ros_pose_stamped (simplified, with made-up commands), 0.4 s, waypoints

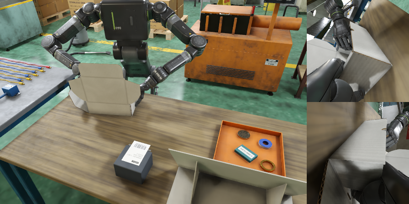R 492 -116 24, 70 -2 -72, 2 100 0, 0, tips 15 41 123, 21 54 125, 3 51 125, -12 50 121, -28 49 109. L 487 112 27, 43 -21 -88, 4 98 -21, 4, tips 16 -37 123, 24 -54 125, 4 -57 126, -12 -60 121, -27 -64 109. Base. Camera 1490 363 778, -80 -11 -59, -11 99 -4
right_pose: {position: {x: 0.4925, y: -0.1160, z: 0.0238}, orientation: {x: 0.009, y: 0.926, z: -0.005, w: 0.377}}
right_gripper: {position: 0.0000}
right_thumb: {thumb_x: 0.0147, thumb_y: 0.0410, thumb_z: 0.1232}
right_index: {index_x: 0.0207, index_y: 0.0535, index_z: 0.1250}
right_middle: {middle_x: 0.0028, middle_y: 0.0513, middle_z: 0.1250}
right_ring: {ring_x: -0.0124, ring_y: 0.0498, ring_z: 0.1214}
right_little: {little_x: -0.0276, little_y: 0.0491, little_z: 0.1091}
left_pose: {position: {x: 0.4871, y: 0.1117, z: 0.0273}, orientation: {x: -0.002, y: 0.969, z: -0.107, w: 0.222}}
left_gripper: {position: 0.0037}
left_thumb: {thumb_x: 0.0156, thumb_y: -0.0369, thumb_z: 0.1235}
left_index: {index_x: 0.0238, index_y: -0.0545, index_z: 0.1252}
left_middle: {middle_x: 0.0044, middle_y: -0.0567, middle_z: 0.1255}
left_ring: {ring_x: -0.0125, ring_y: -0.0599, ring_z: 0.1213}
left_little: {little_x: -0.0274, little_y: -0.0640, little_z: 0.1088}
base: {forward: 0.0000, left: 0.0000, turn_left: 0.000}

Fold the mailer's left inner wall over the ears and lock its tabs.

right_pose: {position: {x: 0.4921, y: -0.1169, z: 0.0220}, orientation: {x: 0.010, y: 0.927, z: -0.005, w: 0.376}}
right_thumb: {thumb_x: 0.0194, thumb_y: 0.0681, thumb_z: 0.1102}
right_index: {index_x: 0.0189, index_y: 0.0289, index_z: 0.1112}
right_middle: {middle_x: 0.0047, middle_y: 0.0442, middle_z: 0.1213}
right_ring: {ring_x: -0.0117, ring_y: 0.0477, ring_z: 0.1200}
right_little: {little_x: -0.0278, little_y: 0.0488, little_z: 0.1086}
left_pose: {position: {x: 0.4858, y: 0.1125, z: 0.0200}, orientation: {x: -0.003, y: 0.969, z: -0.106, w: 0.221}}
left_gripper: {position: 0.0000}
left_thumb: {thumb_x: 0.0202, thumb_y: -0.0696, thumb_z: 0.1072}
left_index: {index_x: 0.0198, index_y: -0.0353, index_z: 0.1155}
left_middle: {middle_x: 0.0049, middle_y: -0.0457, middle_z: 0.1203}
left_ring: {ring_x: -0.0119, ring_y: -0.0564, ring_z: 0.1199}
left_little: {little_x: -0.0274, little_y: -0.0634, little_z: 0.1096}
base: {forward: -0.0001, left: 0.0001, turn_left: 0.000}
